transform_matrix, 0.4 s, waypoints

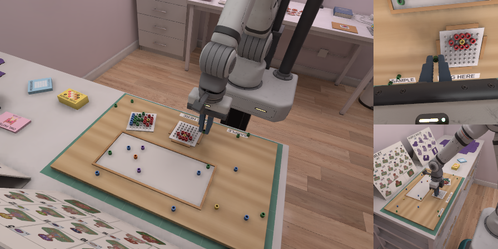R 473 -23 61, -1 0 -100, 7 -100 0, 9. Camera 944 99 528, -68 -26 -69, -43 90 8
matrix: 0.998 0.065 -0.006 0.473 0.065 -0.998 0.001 -0.023 -0.006 -0.001 -1.000 0.061; gripper: 0.009

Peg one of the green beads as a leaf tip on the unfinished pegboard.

matrix: 0.998 0.064 -0.004 0.475 0.064 -0.998 -0.001 -0.044 -0.004 0.000 -1.000 0.050; gripper: 0.006
